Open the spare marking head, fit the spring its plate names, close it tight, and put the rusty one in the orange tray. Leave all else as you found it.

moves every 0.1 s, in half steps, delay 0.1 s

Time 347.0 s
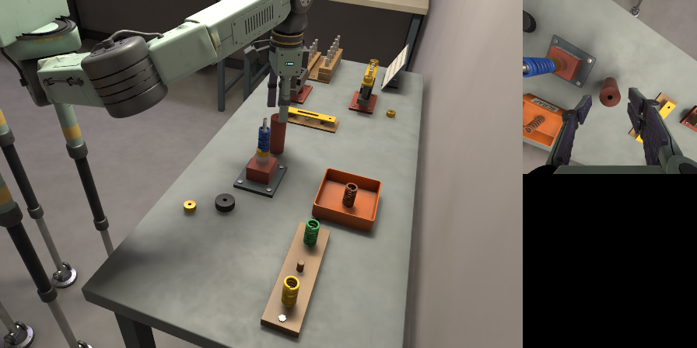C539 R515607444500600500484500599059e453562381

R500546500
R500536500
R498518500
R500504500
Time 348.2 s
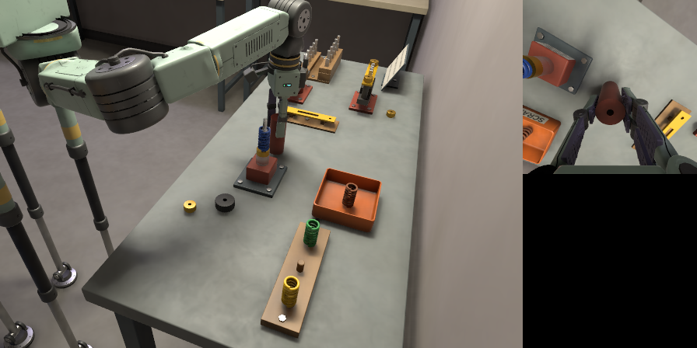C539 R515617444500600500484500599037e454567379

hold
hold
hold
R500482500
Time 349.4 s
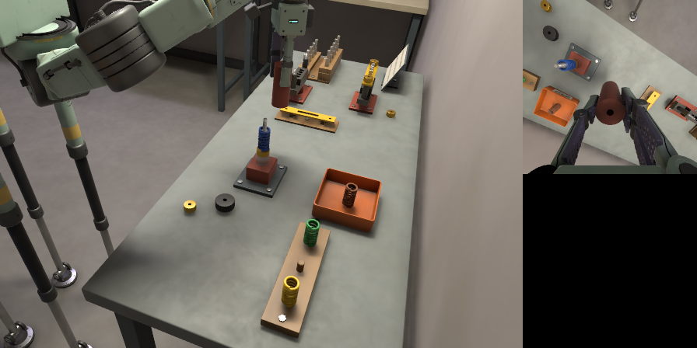C539 R515582442500600500484500599036e452553385

R473458412e447486462
R467482398
R470498408
R478516432
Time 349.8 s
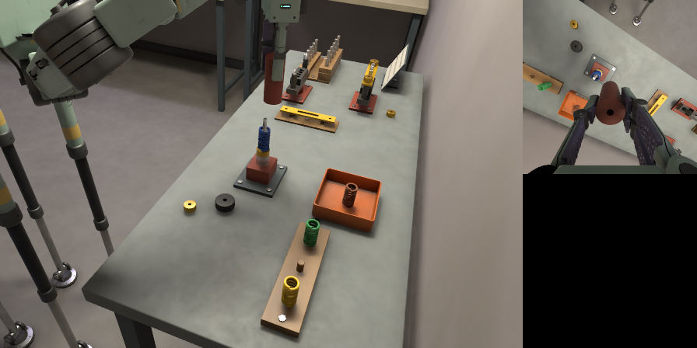C539 R509574424500600500484500599036e442550379

R487530459
R494540480
R498544494
R500546500
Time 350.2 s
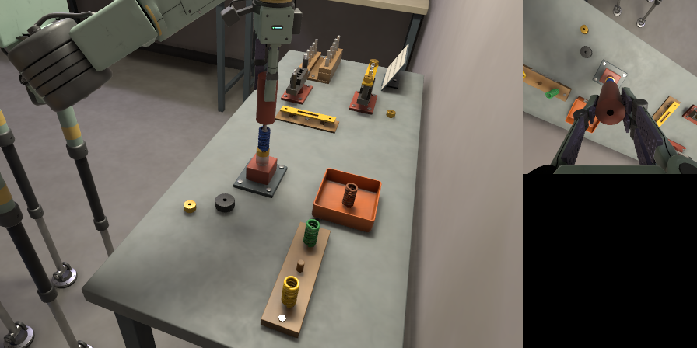C539 R506581416500600500484500599036e436554372

R500550500
R500554500
R500556500
R500548500e493518489
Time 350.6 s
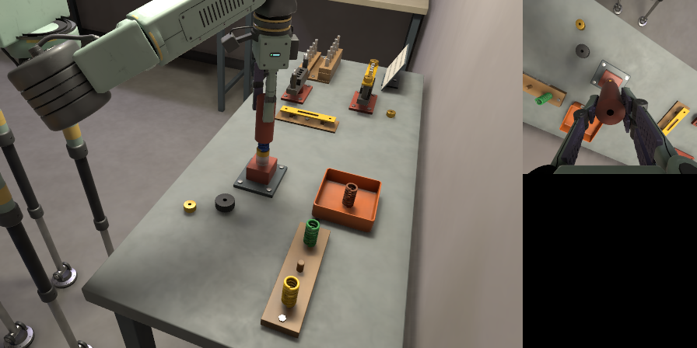C539 R506592416500600500484500599036e436560369

R500534500
R500518500
hold
hold
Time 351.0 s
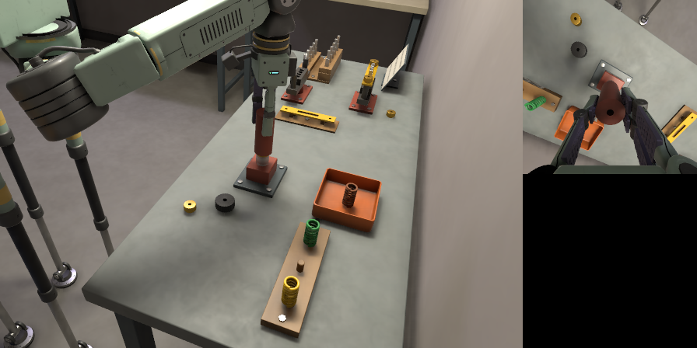C539 R506598416500600500484500599036e435563367

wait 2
R500500502
R498502502
R498506500
R500510500
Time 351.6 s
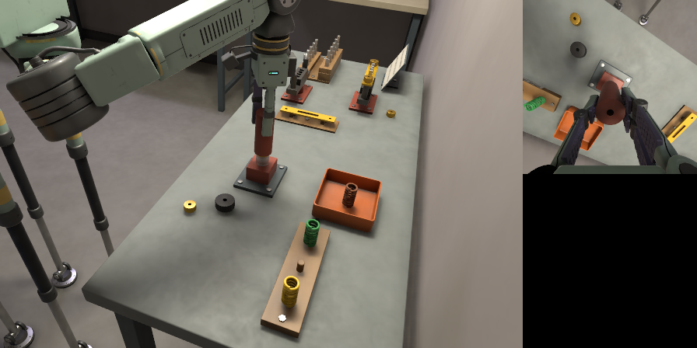C539 R506599417500600500484500599036e435563367

R500514500
R500514500
hold
hold
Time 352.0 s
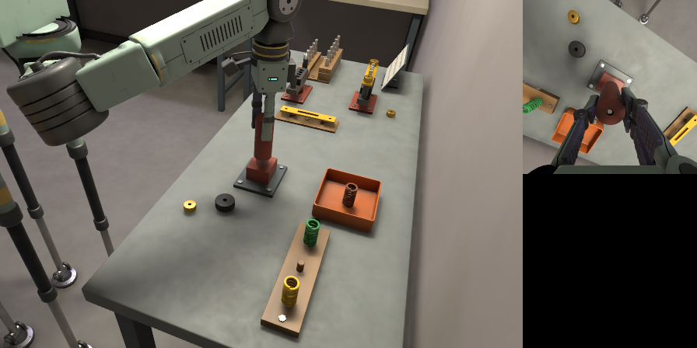C539 R506602416500600500484500599036e435565366

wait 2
R500508500
R500518500
R500522500
R500520500
